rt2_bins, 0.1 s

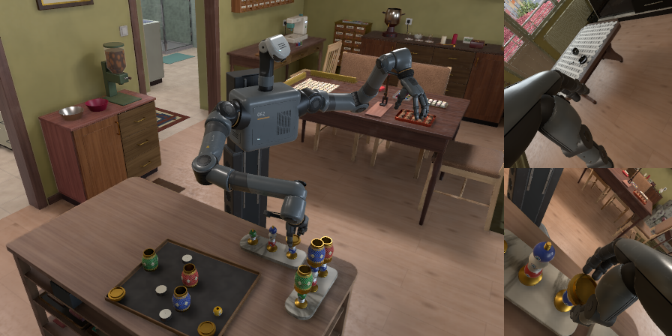R 537 -159 103, 0 0 -100, -62 79 0, 53, tips 17 11 124, 27 81 125, 6 81 124, -13 40 66. L 423 462 445, 0 0 -100, -100 0 0, 96, tips 17 13 122, 29 -106 123, 6 -107 125, -18 -107 121. Camera 1442 -857 1020, -76 43 -49, 49 87 2

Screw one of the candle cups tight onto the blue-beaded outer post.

0 128 128 128 128 128 128 133 128 129 128 128 126 128 128 126 128 128 128 128 128 128 128 128 128 128 0 128 128 128 128 128 128 128 128 128 128 128 128
